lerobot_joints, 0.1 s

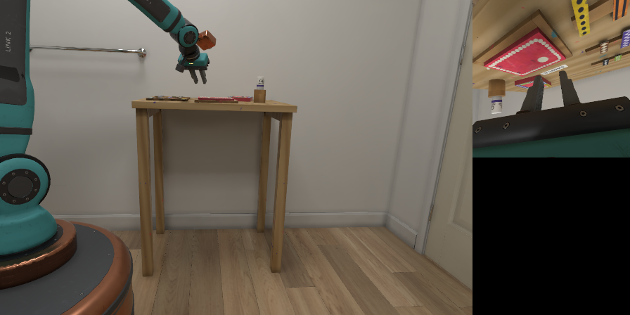R joints 19 1 113 31 26 -43, 766 -192 888, 70 0 -72, 0 100 -1, 27. Camera -444 -681 869, 94 25 -23, 26 -96 3
{"j1.pos": 19.2, "j2.pos": 1.4, "j3.pos": 112.6, "j4.pos": 31.1, "j5.pos": 26.4, "j6.pos": -42.7, "grip.pos": 25}

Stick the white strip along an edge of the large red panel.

{"j1.pos": 16.2, "j2.pos": -2.5, "j3.pos": 117.2, "j4.pos": 36.5, "j5.pos": 29.0, "j6.pos": -51.6, "grip.pos": 23}
